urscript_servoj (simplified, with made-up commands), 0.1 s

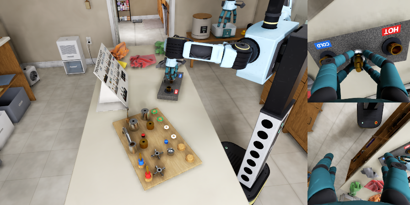R joints -21 133 52 114 -45 92 142, 363 -193 368, 0 0 -100, 0 100 0, 112, tips 19 -66 131, 19 66 131, -19 66 131, -19 -66 131. L joints 98 37 -113 91 96 -72 -18, 507 169 86, 0 0 -100, -33 94 0, 19, tips 20 17 131, 19 -19 131, -19 -19 131, -19 19 131. Torso joints 728. Base. Camera -259 1073 767, 58 -55 -61, -71 -70 -4
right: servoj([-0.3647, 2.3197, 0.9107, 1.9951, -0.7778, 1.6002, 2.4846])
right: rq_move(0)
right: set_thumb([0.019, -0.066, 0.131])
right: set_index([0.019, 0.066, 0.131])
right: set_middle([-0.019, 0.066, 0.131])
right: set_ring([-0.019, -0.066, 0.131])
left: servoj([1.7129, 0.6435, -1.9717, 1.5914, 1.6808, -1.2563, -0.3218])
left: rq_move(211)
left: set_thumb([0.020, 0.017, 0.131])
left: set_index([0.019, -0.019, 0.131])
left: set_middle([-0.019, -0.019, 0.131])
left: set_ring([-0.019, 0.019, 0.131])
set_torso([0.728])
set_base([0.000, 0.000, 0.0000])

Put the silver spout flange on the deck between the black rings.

right: servoj([-0.3648, 2.3191, 0.9103, 1.9963, -0.7782, 1.5996, 2.4850])
left: servoj([1.6774, 0.6236, -2.0078, 1.5690, 1.6596, -1.1960, -0.3192])
left: rq_move(245)
left: set_thumb([0.019, 0.009, 0.128])
left: set_index([0.019, -0.007, 0.127])
left: set_middle([-0.019, -0.007, 0.127])
left: set_ring([-0.019, 0.007, 0.127])
set_base([0.000, 0.000, -0.0002])
